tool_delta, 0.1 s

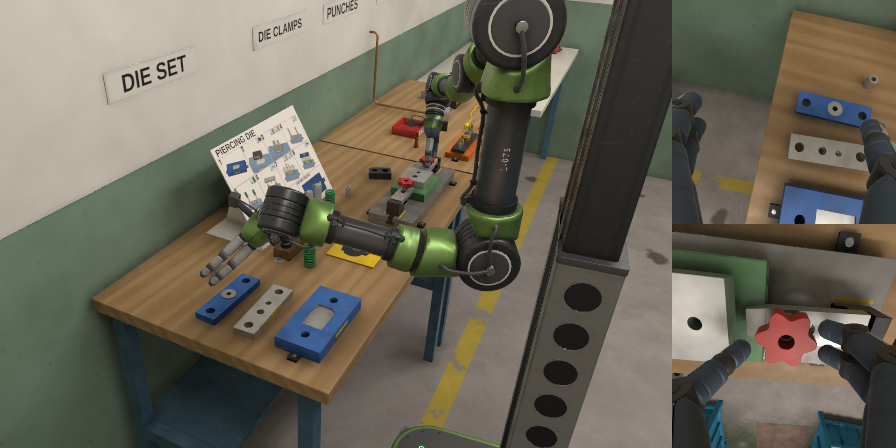R 325 765 1752, 0 100 0, 26 0 96, 56, tips 0 -37 145, 12 36 147, -12 36 147. L -192 639 963, -63 74 23, 34 0 94, 126, tips 0 75 145, 12 -74 147, -12 -74 147. Base. Camera 869, 1 50 86, 100 -3 0

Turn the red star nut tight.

R500501500500500500499t500500500i500500500m500500500 L500500500500500500500 B500500500
